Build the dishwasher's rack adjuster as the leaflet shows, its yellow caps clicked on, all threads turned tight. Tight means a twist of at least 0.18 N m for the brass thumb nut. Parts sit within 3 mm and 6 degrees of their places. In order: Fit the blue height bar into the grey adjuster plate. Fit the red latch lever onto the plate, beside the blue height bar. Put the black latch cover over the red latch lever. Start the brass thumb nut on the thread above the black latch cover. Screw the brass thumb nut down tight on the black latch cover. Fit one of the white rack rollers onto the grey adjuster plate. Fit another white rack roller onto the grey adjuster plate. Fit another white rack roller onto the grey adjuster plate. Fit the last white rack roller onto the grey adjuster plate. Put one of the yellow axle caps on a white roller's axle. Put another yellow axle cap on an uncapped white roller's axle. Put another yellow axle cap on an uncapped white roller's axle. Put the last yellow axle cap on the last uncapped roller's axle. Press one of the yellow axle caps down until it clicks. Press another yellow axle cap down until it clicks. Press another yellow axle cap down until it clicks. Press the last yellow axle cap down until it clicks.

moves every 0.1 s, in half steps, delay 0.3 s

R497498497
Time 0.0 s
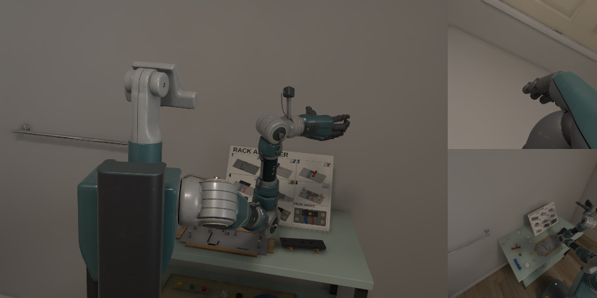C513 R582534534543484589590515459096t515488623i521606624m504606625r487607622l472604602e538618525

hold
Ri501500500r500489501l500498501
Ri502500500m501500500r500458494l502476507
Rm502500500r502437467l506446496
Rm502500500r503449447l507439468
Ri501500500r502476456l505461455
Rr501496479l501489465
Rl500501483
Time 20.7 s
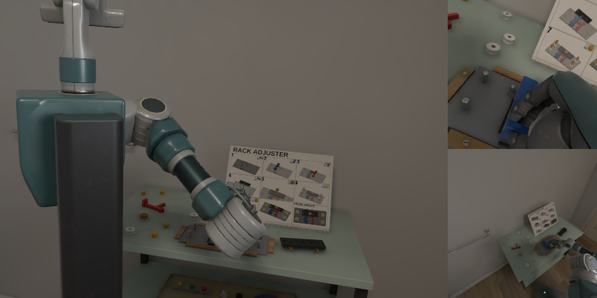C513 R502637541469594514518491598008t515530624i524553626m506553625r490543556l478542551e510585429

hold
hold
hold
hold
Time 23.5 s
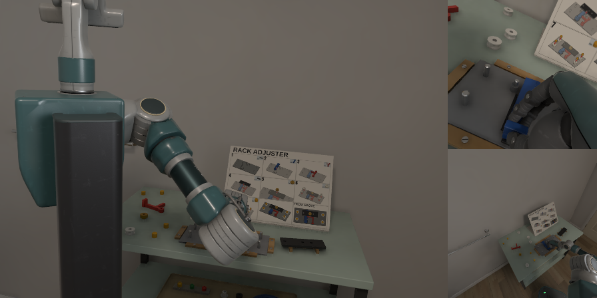C513 R502641542471595515518490598007t516530624i524553626m506552623r490543556l478542551e509586430

Rt500510497i498494497m499496498
hold
hold
R499498502500504506500t501511497i499494498
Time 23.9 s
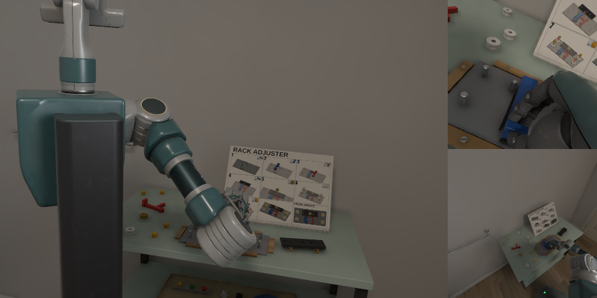C513 R503640542471595515518490598008t515530624i524553626m506553624r490543556l478542551e507587430

R501498503498506512500
R499498502499506510500
hold
hold
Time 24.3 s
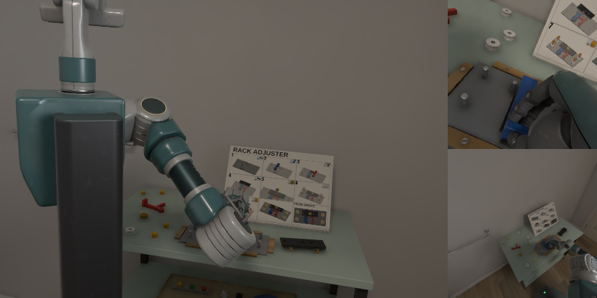C513 R503639542467593515520492598008t515530624i524553625m506553625r490543556l478542551e508587430

hold
hold
hold
R498502499
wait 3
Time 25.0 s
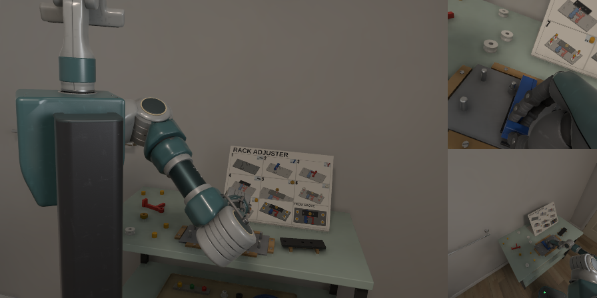C513 R503639542466593515522492597008t515530624i524553625m506553625r490543556l478542551e507587430

R497502501501500498500
R497506501
R496508501501500498500
R496510499
R498508499
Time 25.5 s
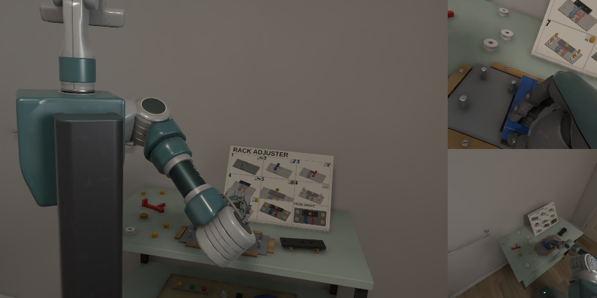C513 R503640542466593515522492597008t515530624i524553625m506553625r490543556l478542551e507587430

R497506501
hold
R496502501
hold
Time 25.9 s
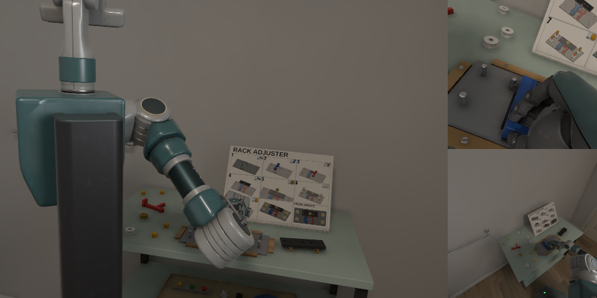C513 R503642542467593516522491597008t515530624i524553625m506553625r490543556l478542551e507588430

hold
R498504499t501505499i499497499m500498499
Rt500499500i500499500m500499500
Ri500501500m500501500
R497502501t500498500i500502500m500502500
R498496499t500498500i500503500m500503500
R496486501t500498500i500503500m500504501
R491468508t500493500i500512500m500512501r500499504l501498502
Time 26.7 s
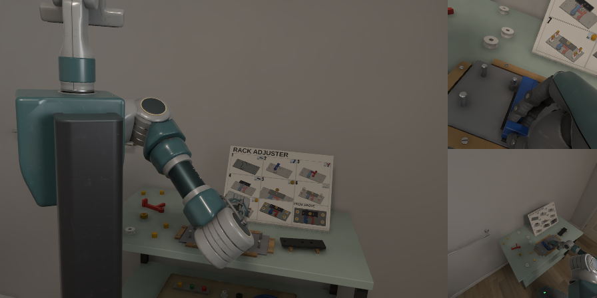C513 R503642542467593516522491597010t515528624i524553626m506553624r490543556l478542551e507588430

R481454519501502504500t500489500i500518500m500517501l500499503
R458454545501506511500t500492500r500498507l501498505
R433462568503508518500t500497500l500499504
R417476584503510522500t500502500r500501503
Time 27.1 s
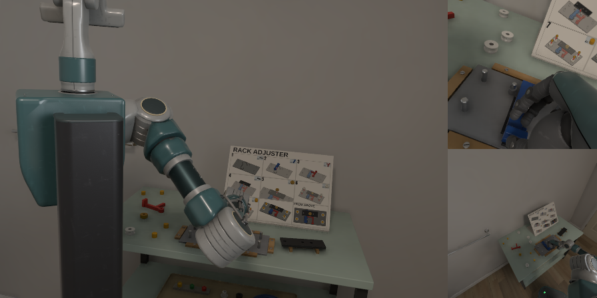C513 R501636543466593516522492597029t515522624i524565626m506565625r490542559l478541553e508588430

R413488589503510522500i499500500r500500502l500500502
R411496591503510518500r500500502
R409498590500512513500r500499503l501500502
R407500589498512506500r500500501
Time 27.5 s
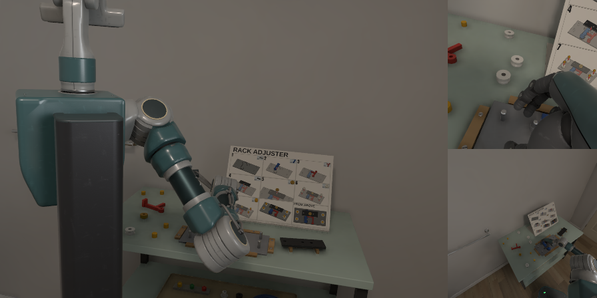C513 R488631557456587519529493596039t515519624i524574626m506573625r490541563l478540557e506597440

R407498589496512499500r500499501
R409500590493512489500
R407500589491514482500
R407502589489514477500
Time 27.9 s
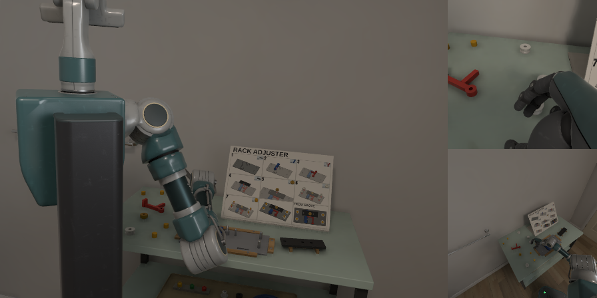C513 R468631578451584523538497593038t515520624i523573626m506573625r490541566l479540559e492615465

R408502587487512475500
R416506582487512475500
R426512570489510477500
R446522549490506484500e452486568
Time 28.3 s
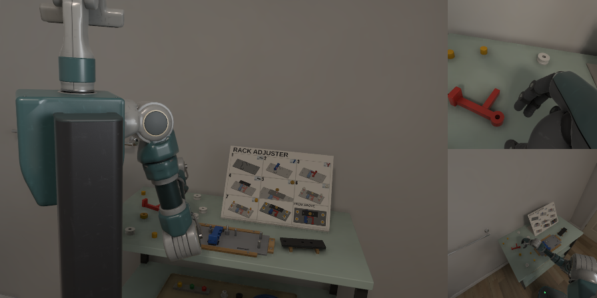C513 R450633597465592519546499589038t515520624i523573626m506573625r490540566l479540559e476620492

R465528530495504490500e472490539
R484520511
hold
hold
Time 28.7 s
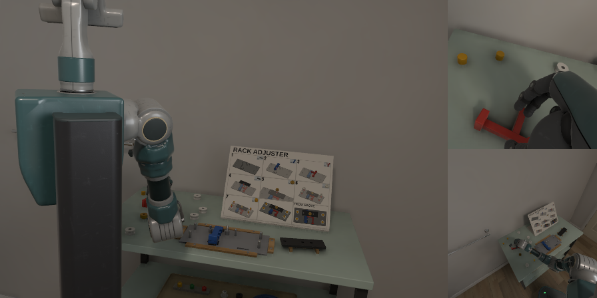C513 R439638609478597513551500586038t515520624i523573626m506573625r490540566l479540559e464618507

hold
hold
hold
R501500496
R502498494
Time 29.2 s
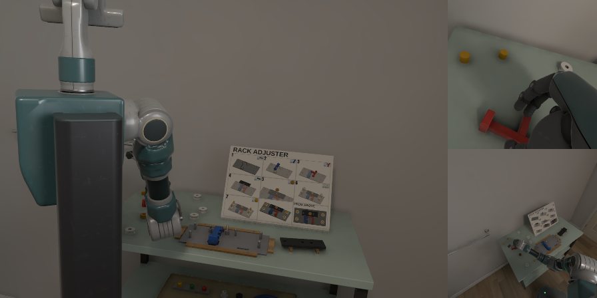C513 R438639610478597513551500586038t515520624i523573626m506573625r490540566l479540559e464618507

hold
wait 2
R496514501t500505500i500494500m500495500
R493530502
R489540503t500505500i500494500m500495500
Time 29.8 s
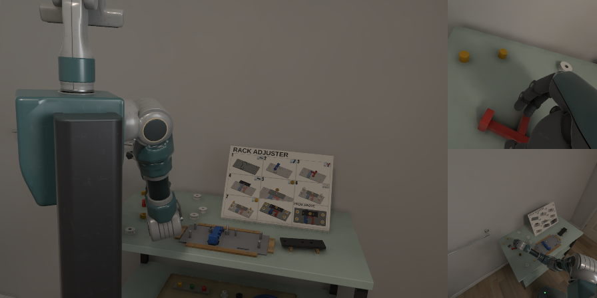C513 R438639609478597513551500586038t515520624i523573626m506573625r490540566l479540559e464618507

R489536503t500505500i500494500m500495500
R491528501t500504500i500494500m500495500
R496518501t500504500i500494500m500495500
R498508499t500505500i500494500m500495500
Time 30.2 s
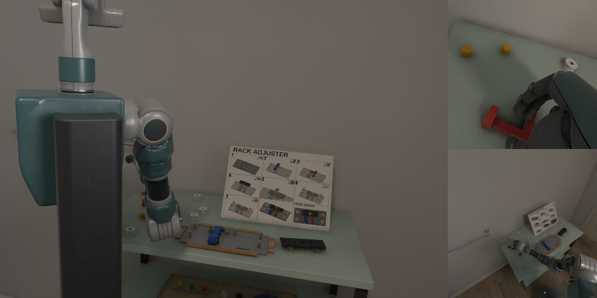C513 R437645610478597513551500586027t515525624i523567626m506568625r490540566l479540559e463619506

Ri500494500m500495500
Rt500505500i500493500m500495500
Rt500505500i500493499m500495500
Rt500500499i500498499m500495500
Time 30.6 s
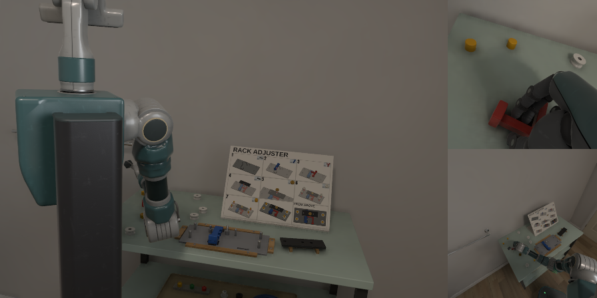C513 R436649611478597513551500586017t515530625i523560626m506562625r490540566l479540559e462619506

Rt500500499m500495500
R499496496t500506499i499496499m500499500
R499472496t501513497i499494498m500499498r500501498l500500499
R504442493500498500500t501518495i498491497m500497497r500500497l500500497
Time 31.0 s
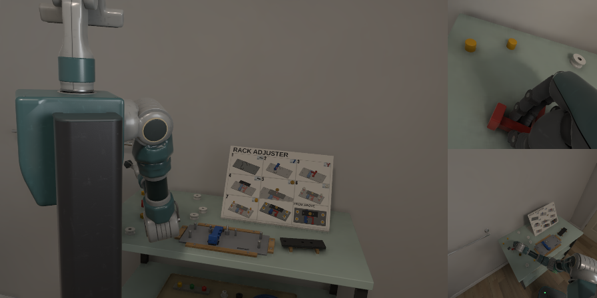C513 R436649611478597514551500586010t515532625i524556626m506557625r490540566l479540559e462619506

R527418482500484500500t502517495i498491497m500493497r500500497
R553416461500468500500m500493497r500500497
R583436439498450499500r500500497l501501498
R600464426498436499500m499493496r500500497l501501498
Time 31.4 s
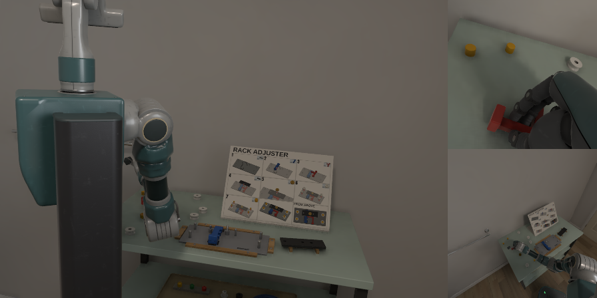C513 R437641610478597513550500587008t514534624i524555626m506557625r490540564l479540557e465618507

R609484420498428499500
R609494420498426499500r500501497l500500498
R607496420497428501500
R607498420497428501500e604442442
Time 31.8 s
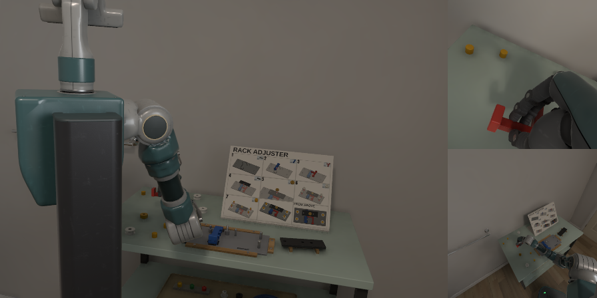C513 R454630597475597504514500599007t515534625i524555626m506557625r490540561l479540555e491614497

R609498418500428500500t503516495r500501498l500501498e580446451
R609498420500428500500e563450462
R609496420499428502500e552450475
R607498420497428501500r499501499e547452486
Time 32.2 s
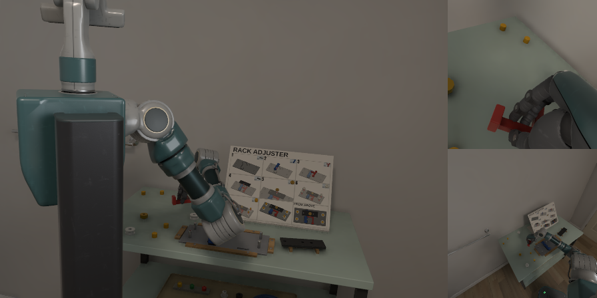C513 R475629580477597491463500593007t515534625i524555626m506557625r490541558l479540553e513603485

R607502418498428499500e542454493
R606508417498428499500
R595514422497434501500
R580524430497446501500e530456497
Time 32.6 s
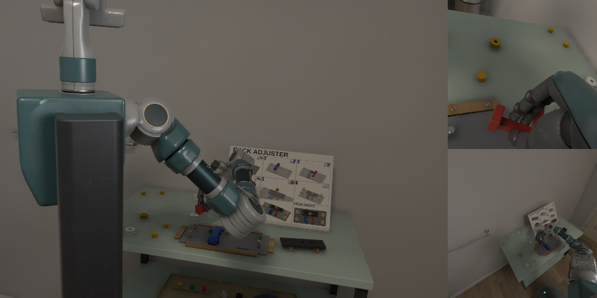C513 R497628563484597481422499563007t515534625i524555626m506557625r490542556l478541551e522593480

R554534444498462499500e528460492
R532540460498476499500e516476495
R513528479e506492500
R503512492
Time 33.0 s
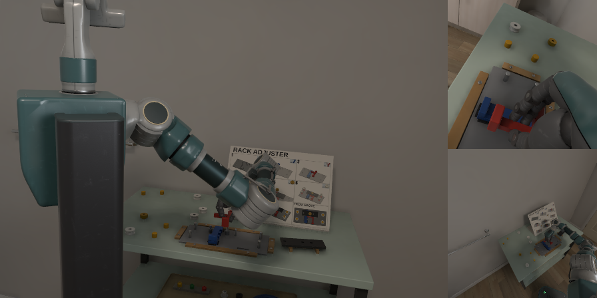C513 R516631548493597477403499525007t515534625i524555626m506557625r490542556l478542551e528585478

hold
hold
R498498499501500498500
hold
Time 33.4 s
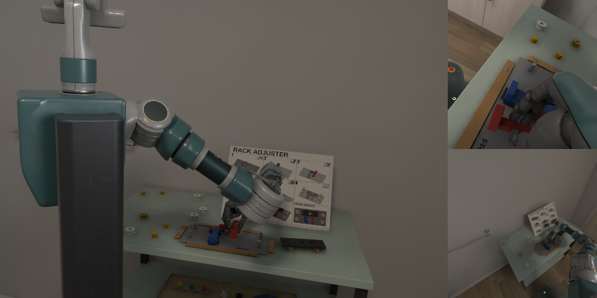C513 R519636545495597476402499518007t515534625i524555626m506557625r490542556l478542551e529584477

R498502499497506501500
R496510501492514504500
R495512503492516504500
hold
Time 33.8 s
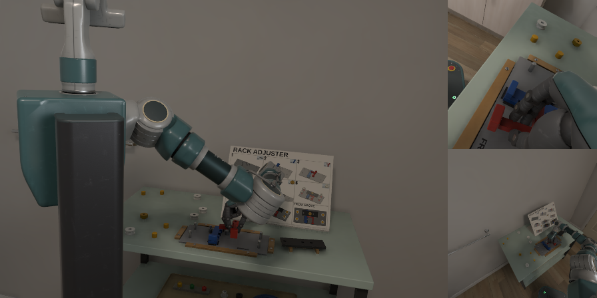C513 R519636545495597475402499519007t515534625i524555626m506557625r490542556l478542551e529584477

hold
hold
hold
R498502499
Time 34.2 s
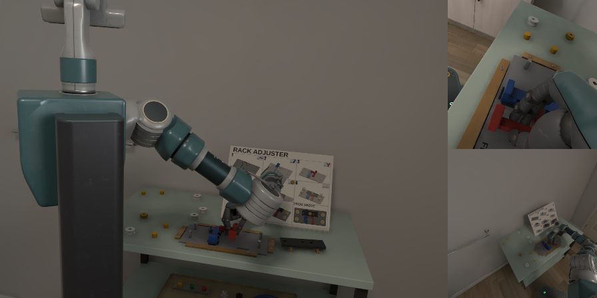C513 R518638545491596473403498526007t515534625i524555626m506557625r490542556l478542551e528585477

R497504497
R497508497
R498510499
hold
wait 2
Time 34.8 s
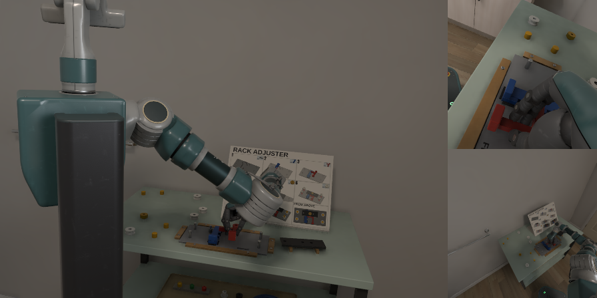C513 R518639545491596473403498526007t515534625i524555626m506557625r490542556l478542551e528586477

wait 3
R496498499
hold
hold
R498500499
